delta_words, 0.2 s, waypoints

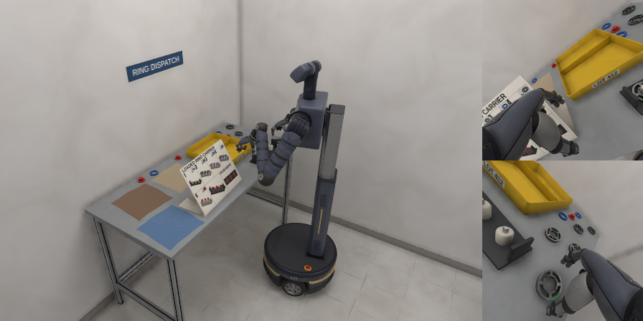R 294 1184 2370, 0 100 0, -96 0 30, 84, tips 15 -3 125, 24 96 125, 6 96 125, -10 40 67, -22 40 60. L 31 1063 1885, 0 100 0, 89 0 -46, 82, tips 15 2 125, 23 -95 126, 6 -96 126, -10 -41 66, -22 -40 59. Base. Camera 1246, 0 51 86, 100 0 0

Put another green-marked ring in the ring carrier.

R down 13 tipaway 0 close 1t500500500i500500500m500500500r500500500l500500500 L open 1t500500500i500500500m500500500r500500500l500500500
